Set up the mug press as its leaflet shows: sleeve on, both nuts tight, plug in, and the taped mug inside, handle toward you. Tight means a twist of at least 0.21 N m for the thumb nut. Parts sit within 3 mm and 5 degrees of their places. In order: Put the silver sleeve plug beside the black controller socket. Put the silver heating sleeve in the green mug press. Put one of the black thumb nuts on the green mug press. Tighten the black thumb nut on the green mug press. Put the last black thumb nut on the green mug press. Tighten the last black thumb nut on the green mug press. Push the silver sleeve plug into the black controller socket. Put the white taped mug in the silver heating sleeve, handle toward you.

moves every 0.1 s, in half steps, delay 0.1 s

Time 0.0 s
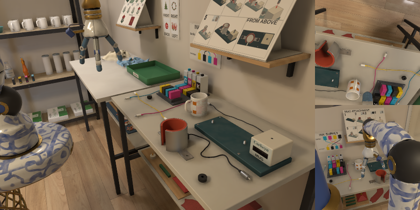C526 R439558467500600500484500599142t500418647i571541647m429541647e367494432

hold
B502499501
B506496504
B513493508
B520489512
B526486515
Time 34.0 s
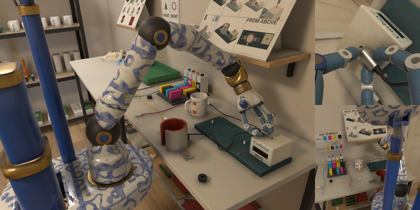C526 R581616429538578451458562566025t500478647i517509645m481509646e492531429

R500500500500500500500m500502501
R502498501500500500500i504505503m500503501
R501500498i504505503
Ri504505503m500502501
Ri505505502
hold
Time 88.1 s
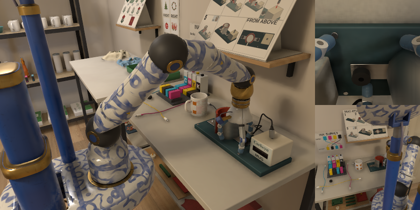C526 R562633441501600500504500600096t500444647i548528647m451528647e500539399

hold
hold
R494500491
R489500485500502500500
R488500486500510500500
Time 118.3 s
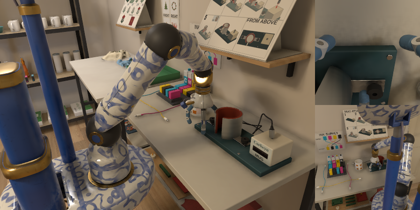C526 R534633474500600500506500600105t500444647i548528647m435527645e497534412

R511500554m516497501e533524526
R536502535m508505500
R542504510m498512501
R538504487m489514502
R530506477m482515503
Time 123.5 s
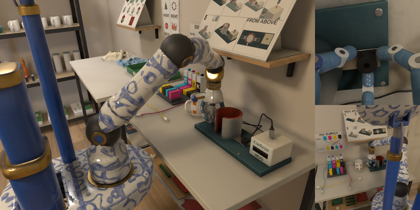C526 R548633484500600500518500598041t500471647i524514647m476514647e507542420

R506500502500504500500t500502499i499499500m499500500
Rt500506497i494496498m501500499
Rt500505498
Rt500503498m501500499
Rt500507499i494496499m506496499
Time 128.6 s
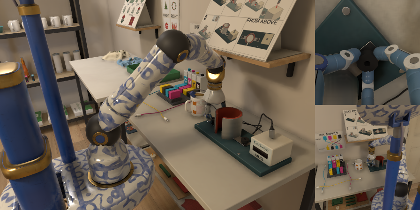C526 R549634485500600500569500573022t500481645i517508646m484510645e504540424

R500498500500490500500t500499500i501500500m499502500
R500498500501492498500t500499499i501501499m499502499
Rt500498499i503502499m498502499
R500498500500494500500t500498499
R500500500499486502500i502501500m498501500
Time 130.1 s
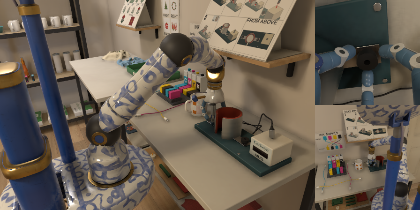C526 R549633485501600500520500598038t500473647i524513647m477513647e507542421

Rt500503500i497499500m502499500
R500500500t500509500i493496500m507496500
Rt500512500i490494500m510494500
Rt500512500i490494500m511494500
Rt500503498i496498498m503498498
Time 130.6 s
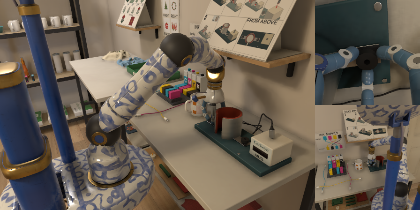C526 R549633485501600500520500598026t500479647i519511647m482511647e507542421

Rt500516490i481489487m518489487
Rt500527481i468481473m531481473
Rt500532477i464479467m536479467
Rt500532479i465479469m534479470
hold
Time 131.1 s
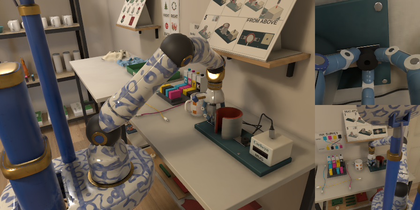C526 R549634485500600500520500598021t500481646i516510645m485510645e507542421

Rt500531480
Rm533478471
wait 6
Ri466478470m532477471
hold
hold
R500496500500510500500
R500496500500522500500
R500496500500530500500e497496501
R500496500500536500500
R498496499500538500500
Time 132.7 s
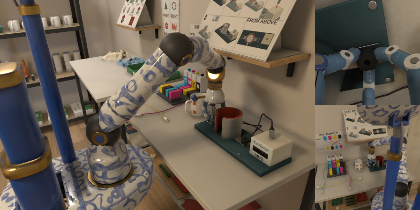C526 R550634485500600500532500595021t500481646i517508645m486511645e507542422

R497496501500538500500i463481469m528474472
R496496502502538501500
R496496502502536501500m526472473
R496496502500532500500
R496496502500526500500i460484469m526471473
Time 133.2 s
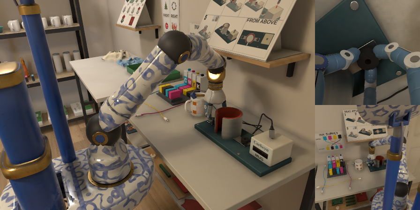C526 R550634484500600500561500579022t500481646i520506645m489512644e505540424

R495496504500522500500
R495496504500516500500t501531480i458486468m525474474
R495496504500510500500
hold
Rt501531480i457487468m525474474
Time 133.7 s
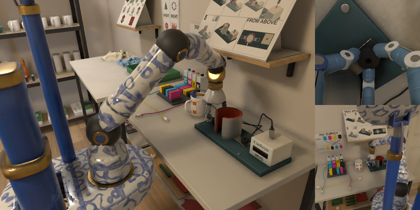C526 R550634484501600500573500569021t500481646i521505645m488509644e504539425

hold
hold
R500500500500500500500
Rt501531480i457488468
Rt501531480m525476475
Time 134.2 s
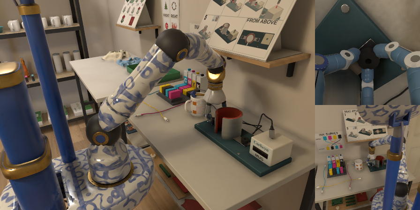C526 R550634484501600500572500569021t500481646i521506645m487507644e504539425

Rt501531480
R500500500500500500500t502531480i457488467
Rt502531480
Rt502531480
Rt502530480
R500500500500502500500t501522487i466490479m520483484
R498498503500498500500t500507497i489497496m506494496
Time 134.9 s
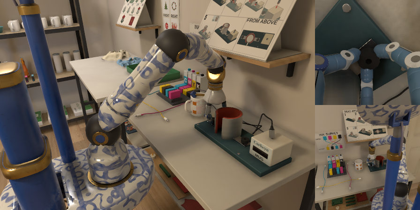C526 R550634484501600500571499570021t500481645i521506646m487506644e504539425

R497496505500490500500t500499500i500500501m499500500
R497496505500486500500t500499500i501501500m499500500
R498498503500486500500t500499500i501501500m499501500
R496498502500490500500t500499499i502501499m499501499
R497498501500492500500t500497499i503502499m498502499
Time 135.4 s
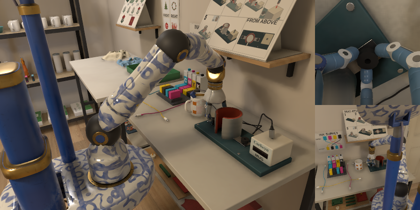C526 R550633484501600500564499577027t500478646i522507646m483508645e504540424

R499500502i502501500
R500500500499496502500t500498500
R500500500
R500500500500498500500t500501500m501500500
Rt500501500
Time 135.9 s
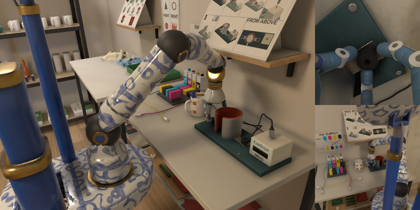C526 R549633484500600500561500580032t500475645i525509646m481509644e505540424

hold
hold
R500480500t500496501i502503500m495503501
R498464499t500495501i502504500m493505502
R498464499501498498500t500495501i501505500m493505502
R498472496501496498500
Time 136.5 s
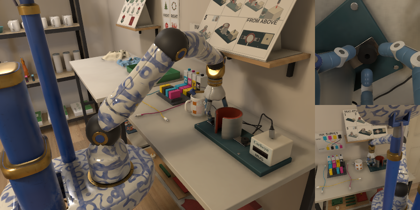C526 R549629484501600500560500580038t500473646i526511646m477512645e503539424

R498472496501494498500i500503501
R495466494501490498500t500499500
R495448487502484497500
R495430475502478494500
R508420454503472492500
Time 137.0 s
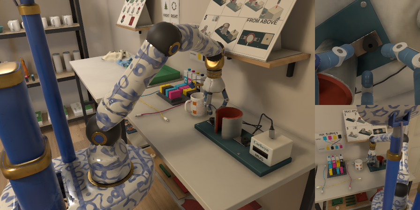C526 R548616481504600502550496587043t500470646i526515647m474514646e496532419

R520424433502470494500e464478453
R534438416501472496500
R541452406501474498500
R546464403500476500500
R550472401498476499500
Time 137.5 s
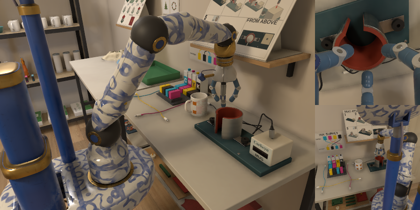C526 R556601463506600505528493596043t500470646i526515647m474514646e489529410

R552478400498476499500
R555482404498476499500e521522456
R561486406498476499500
R567492410496476499500
R572500421493474503500
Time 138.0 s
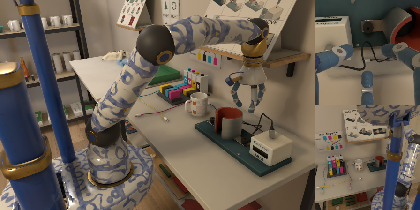C526 R571596437505600506506493600043t500470646i526515647m474514646e493533398

R570506434491474506500
R560512452491480506500
R543512469491486503500
R522508486
R507504497497498501500
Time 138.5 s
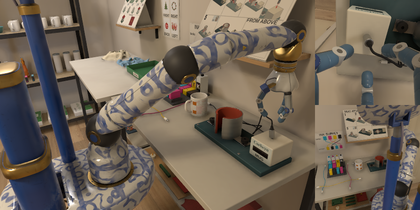C526 R586597423500600501488499599043t500470646i526515647m474514646e508546399

R502500501
hold
hold
R494514501498498499500
R492528502t500502500i497498499m502499500
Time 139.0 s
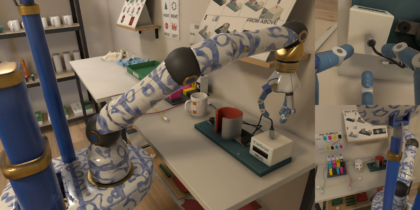C526 R586598423500600500487500599043t500470646i526515647m474514646e509547399

R492536502t500504500i495497499m504498500
R494538501t500504500
R497542501t500504500i496498500m504498500
R500540500t500503499i496498499m504498499e501510484
R500536500t500513495i483490492m517490492
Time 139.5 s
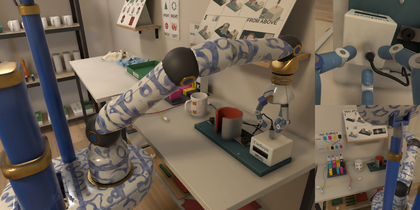C526 R584608423500600500486500599033t500475646i521512646m478512646e508547397

R500532500t500503500i497498500m503498500
R500518500t500507502i496497502m505497502
R500508500t500505503i506505503m494505503
Rt500507501i501501501m499501501
Rt500513493i481490490m519490490
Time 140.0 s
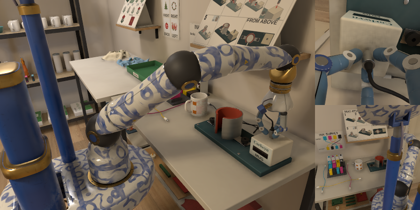C526 R585614423500600500486500599019t500485647i516509646m483509646e509549395

R500500500t500522485i466481476m534481476
Rt500524482i465480472m536479471
Rt500523484i468483475m534482473
Rt500522485
hold
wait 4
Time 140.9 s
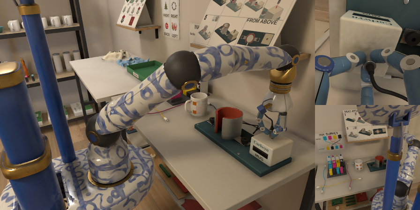C526 R585614423500600500486500599011t500489644i512506645m486507645e509549394

R500502500
R498506499
R498510499t500523484i467483473m535481471
R500514500t500525482i465481469m537479467
R500518500
R500520500
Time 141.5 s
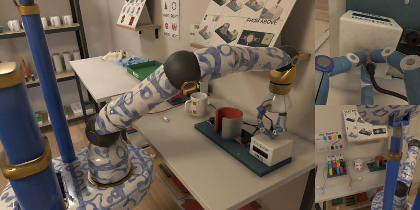C526 R585614424501600500487500599010t500489644i512506644m486507645e509548394

R502500501500500500500
R500498500
Rt500526481i465481468m538480467
hold
hold
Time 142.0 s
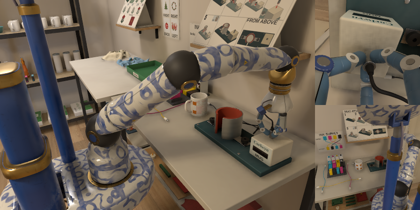C526 R585614423501600500487500599010t500489644i512506644m486506645e508548394

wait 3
R499498502
R500496500
hold
hold
R499496502499500497500
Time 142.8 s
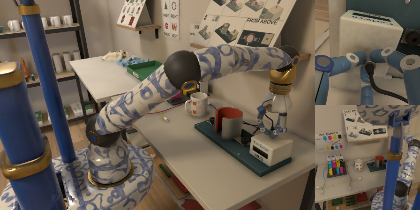C526 R585614424501600500487500599010t500489644i512506644m486506645e508548394

hold
hold
hold
R500496500503500502500
R499496497508500503500
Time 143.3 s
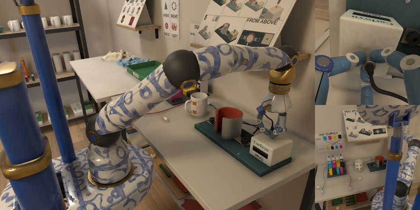C526 R585614424502600500487500599010t500489644i512505644m486506645e508548394

R501498496512500504500
R502498494513500502500
R502498494512500504500
R501500496512500504500
R499502497510500502500
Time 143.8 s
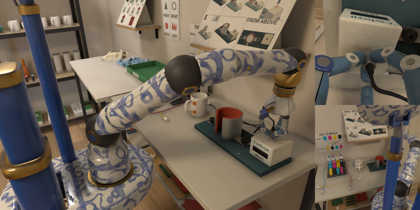C526 R585614423498599510486490599010t500489644i512505644m486506645e509550391

R499504497
R500506500
R500510500
R500514500
R500518500
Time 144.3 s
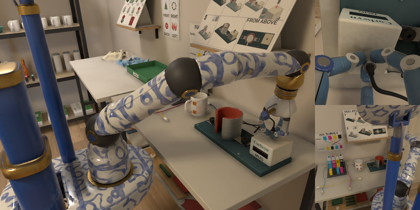C526 R585615423498599514487486598010t500489644i512506644m486506645e509551389

R500520500
R500518500
R500518500
hold
R502500501500500500500
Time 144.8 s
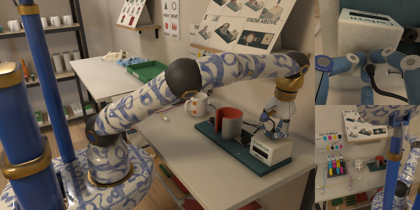C526 R585616423498599514487486598010t500490643i512506644m486507645e509552389

R500500500499500502500
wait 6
R500500500
R500498500
hold
hold
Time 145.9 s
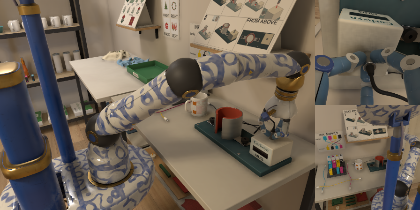C526 R585616423497599514487486598010t500489644i512506644m486506645e509552390

hold
R500496500
hold
hold
Rt500524484i467482472m536481470
Rt500518489i472485480m530484478
Rt500517489i473486481m529485479
hold
Rt500518489
hold
hold
R498496499
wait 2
R498500499
R498504499t500514492i479489487m523488486
R498506499t500505497i492496496m508496496
R500508500t500499500i501500500m499500500
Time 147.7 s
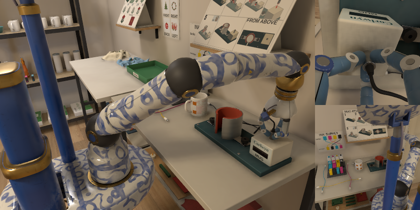C526 R585616423498599514487486598011t500488644i512506644m486506646e509552390

Rt500499500m499500500
R500504500t500498500i501501500m499501500
Rt500497500i501501500m499501500
R500496500t500495500i503502500m497502500
R500496500m497502499
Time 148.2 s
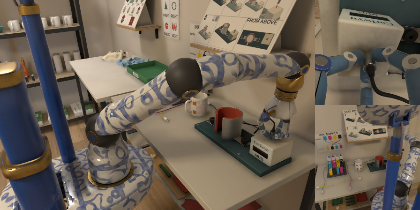C526 R585616423498599514487486598016t500486644i515507645m483507646e509552390

R500494500m498502500
R500494500t500497501i502502501m499502500
R500494500t500496502i502503501
Ri502503501m499502500
Ri502502501
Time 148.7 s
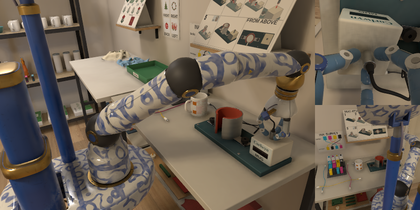C526 R585615423497599514487486598025t500480645i518509646m481510646e509552390

Rt500498501
hold
hold
Rm500500501
R500502500
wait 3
R500480500t500495500i505503500m496503500
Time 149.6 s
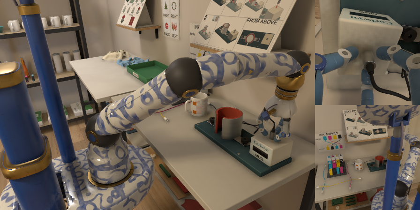C526 R585615423497599514487486598030t500477647i519511646m480511647e509552390

R500458500t500489500i510506500m491505500
R500444500t500484500i514508500m487508500
R500440500t500482500i516509500m484509500
R498444503t500482500i517510500m483510500
R492452509500502500500t500482500i517510500m483510500
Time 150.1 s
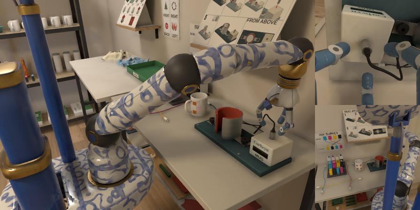C526 R585605423498599514487486598058t500462647i532518647m468518647e509549392

R481464516500506500500t500482500i517510500m483510500
R469474527500508500500
R456476542500512500500
R446474557500516500500m498501499e456456504
R440472568500518500500
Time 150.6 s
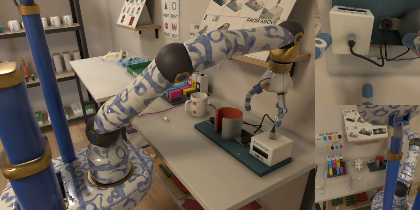C526 R579595429499599514493486599105t500439647i552530647m447530647e503542395

R439474577503518499500
R443480582503518499500
R445484586502518501500
R449490591502518501500
R452496593502518501500
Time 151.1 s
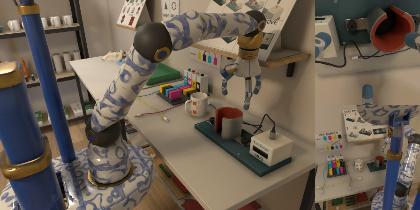C526 R563590449503599514510486599106t500438647i553531647m447530647e491531401

R455502593502516501500
R458506592502516501500e495494535
R459510594502516501500e502498536
R461514595500516500500e505500538
R463518596500516500500
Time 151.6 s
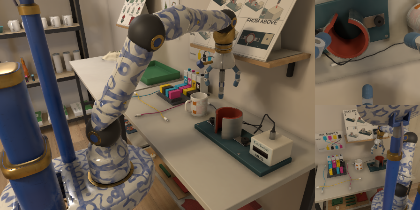C526 R550591476505599513527486595106t500438647i553531647m447530647e488528413

R465522595502516501500
R467526594503514499500
R468532592501514498500
R469540590500514500500
R475548585500514500500
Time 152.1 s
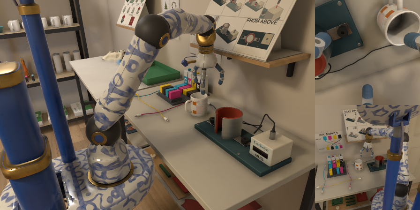C526 R542597498507599513539486591106t500438647i553531647m447530647e491530424

R483558573501512498500
R488562560503510499500e527528538
R493556539502508501500
R497544522
R499524509501502498500
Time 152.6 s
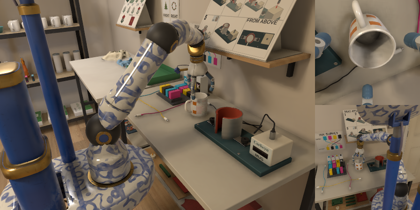C526 R537612516508599512548486586106t500438647i553531647m447530647e498536436

hold
hold
hold
R497480498t500503500i498499500m502499500
R492462497498500499500t500505499i496498500m505497500
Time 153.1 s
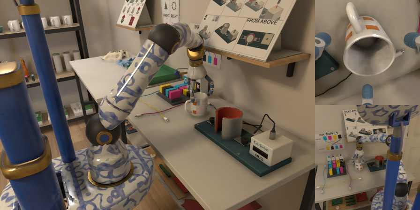C526 R537615517508599512549485586106t500439647i553531647m447530647e498537437

R491452499497502498500t500512499i488493500m512493500
R496462502497504498500t500501500i498499500m502499500
R504508505498504499500i501501500m498501500
R511558508
R511578508501502498500
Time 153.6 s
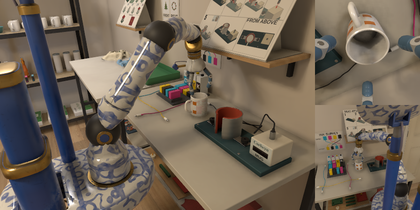C526 R536608517510599510551486585094t500444647i548528647m453527647e496535438

R508572506503502499500
R503566502i501500500e523520502
R503564499503502502500t500504500i498498500m503499500
R500552500t500509500i493496500m508496500
R500540500t500512500i490494500m511494500
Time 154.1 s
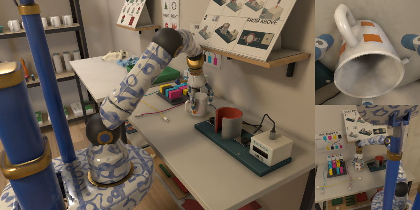C526 R538627518510599511552485584099t500442647i550529647m450529647e502541440

R500522500502500501500i490494500m510494500
Rt500506500i490494500m502499500
R498500499t500499500i490494500m498501500
Rt500506499i492495499m509494499
Rt500521495i476486492m528483492
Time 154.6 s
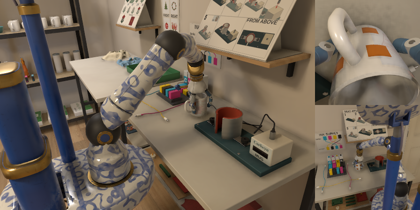C526 R538633518509599512553485584079t500453647i539523647m457525647e503543441

Rt500535489i463478482m544474481
Rt500538486i458476478m546473477
Rt500537487
hold
hold
Rm544472478
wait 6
R494492498
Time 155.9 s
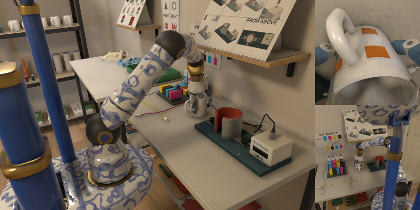C526 R538633518509599512553485584074t500455646i537522646m460524646e503543441

R486486493
R471480485
R457478478
R452474474501500503500
R453478472
